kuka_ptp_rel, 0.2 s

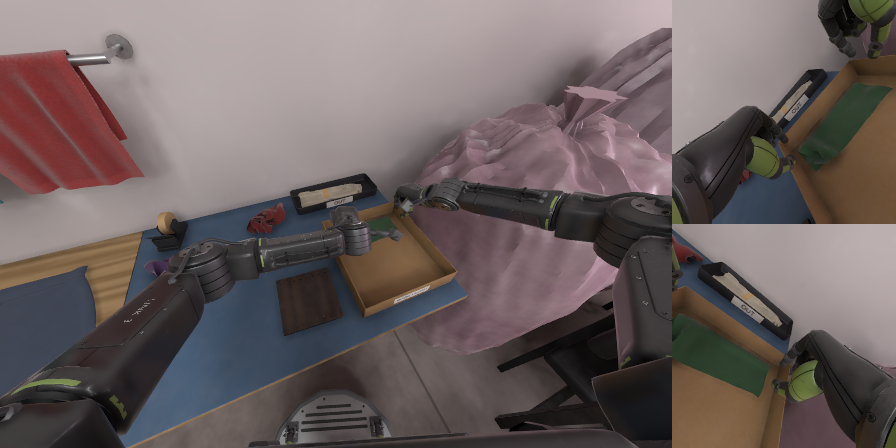R joints 89 46 -113 80 58 -23 43, 646 -247 913, 21 4 -98, 93 31 21, 11, tips 15 29 124, 15 65 125, 7 44 74, -10 40 66, -21 39 59. L joints 65 4 -86 81 9 -82 81, 574 -61 904, 32 9 -94, -95 1 -32, 11, tips 15 -29 124, 15 -65 125, 7 -44 74, -10 -40 66, -21 -39 60. Torso joints 454. Base. Head -3 46. Camera 105 -6 1423, 69 -3 -72, -5 -100 0

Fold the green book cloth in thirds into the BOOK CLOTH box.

R: GRIP(10.4)
L: PTP_REL {A1 -0.65, A2 -0.97, A3 -1.62, A4 -1.14, A5 -3.39, A6 -0.43, A7 1.51}
L: GRIP(10.5)
